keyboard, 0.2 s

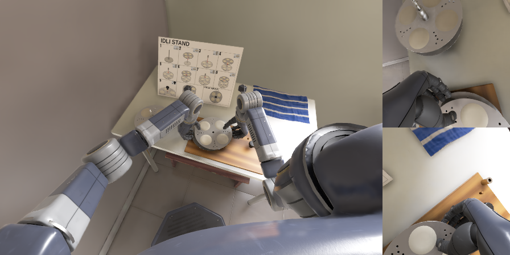R 180 660 408, -55 83 9, 83 55 3, 27, tips 15 26 125, 21 68 126, 4 68 126, -13 68 122, -28 70 110. L 15 656 401, 55 83 12, 83 -56 3, 27, tips 15 -26 125, 21 -68 126, 4 -67 125, -13 -68 122, -28 -70 109. Base. Camera 710, 0 85 53, 100 0 0

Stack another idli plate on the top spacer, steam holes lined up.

R> a6 r2 s1 x1 L> a7 f4 x1
